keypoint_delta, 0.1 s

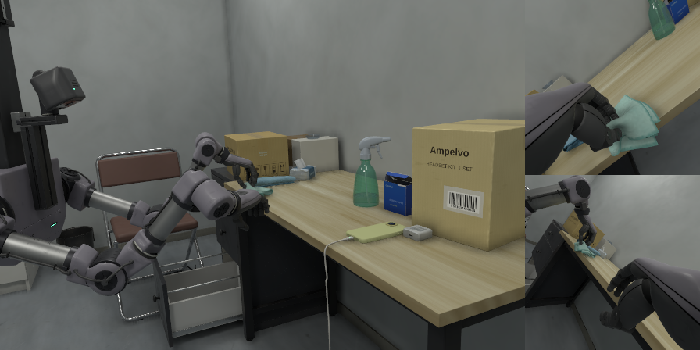R -58 337 1074, 24 84 49, 37 -54 75, 36, tips 15 22 124, 23 72 125, 5 72 125, -13 73 122, -34 73 109. L -72 324 1448, 20 98 7, -93 21 -30, 12, tips 15 -35 123, 22 -61 125, 5 -62 125, -12 -60 122, -31 -60 110. Base. Camera 1108, -1 19 98, 100 6 0

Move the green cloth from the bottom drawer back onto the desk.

R500500500t500500500i500499499m500501500r500500500l500501500 L497500499490502496511498503t500507501i501496500m500497500r499495500l499495500 B500500500
